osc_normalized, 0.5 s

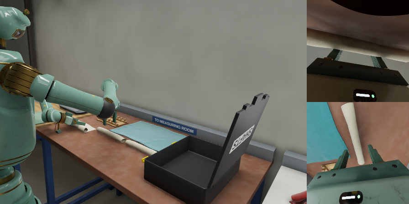R 524 -137 93, -1 0 -100, -100 0 1, 59. L 495 137 27, 91 0 -40, 0 100 1, 78. Base. Camera -206 -1066 509, 75 62 -24, 65 -76 4

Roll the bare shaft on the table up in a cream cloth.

[0.000, 0.000, 0.000, 0.000, 0.000, 0.000, -0.08, 0.167, 0.000, -0.041, 0.000, 0.000, 0.000, -0.42, 0.000, 0.000, 0.000]
